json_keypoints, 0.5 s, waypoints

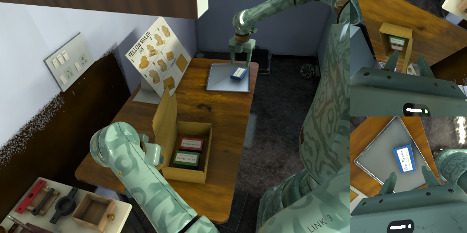R 401 -489 90, 0 0 -100, -96 27 0, 67. L 547 223 216, 6 -47 -88, 99 11 0, 50. Base. Camera 295 527 730, 32 -64 -70, -93 -33 -13
{"right": {"points": [400.2, -489.4, 210.0, 442.8, -501.0, 90.1, 358.6, -477.0, 89.9]}, "left": {"points": [540.5, 279.0, 322.2, 582.0, 226.9, 216.4, 512.5, 219.0, 216.1]}, "base": [0.0, 0.0, 0.000]}

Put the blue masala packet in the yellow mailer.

{"right": {"points": [398.9, -501.2, 199.2, 441.2, -513.1, 79.3, 356.4, -491.5, 79.1]}, "left": {"points": [540.7, 279.1, 322.0, 582.1, 227.0, 216.2, 512.7, 219.2, 216.0]}, "base": [-0.1, 0.0, 0.000]}
